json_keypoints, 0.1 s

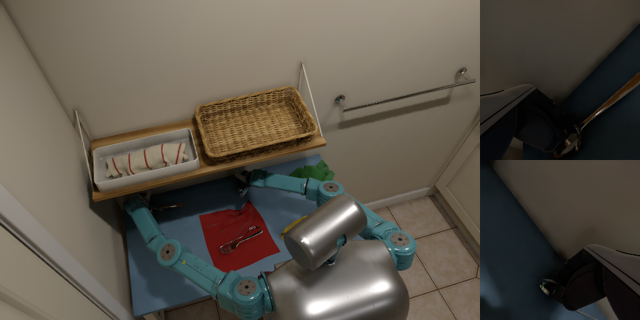R 667 95 19, 5 1 -100, 97 25 5, 0, tips 16 43 122, 21 56 124, 4 58 124. L 693 509 20, 4 0 -100, -100 9 -4, 0, tips 16 -44 121, 21 -55 124, 4 -57 124. Base. Camera -212 324 1386, 59 -15 -79, -29 -96 -3
{"right": {"points": [661.4, 93.2, 138.8, 657.7, 92.0, 18.4, 677.1, 97.1, 19.4], "thumb": [15.8, 42.6, 122.1], "index": [20.9, 55.8, 124.0], "middle": [4.2, 57.6, 124.2]}, "left": {"points": [688.5, 509.2, 140.3, 682.9, 509.8, 20.0, 702.8, 508.0, 20.7], "thumb": [15.6, -43.6, 121.0], "index": [21.3, -55.3, 124.3], "middle": [4.3, -57.1, 124.1]}, "base": [0.0, 0.0, 0.000]}

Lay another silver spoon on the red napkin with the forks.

{"right": {"points": [661.8, 93.4, 138.5, 658.1, 92.0, 18.1, 677.5, 97.1, 19.2], "thumb": [16.8, 52.4, 118.3], "index": [20.8, 48.5, 121.3], "middle": [4.3, 54.2, 122.9]}, "left": {"points": [688.2, 509.6, 137.8, 682.5, 510.3, 17.6, 702.4, 508.4, 18.3], "thumb": [16.6, -51.6, 118.0], "index": [20.8, -46.2, 120.4], "middle": [4.4, -52.9, 122.3]}, "base": [-0.1, 0.0, 0.000]}
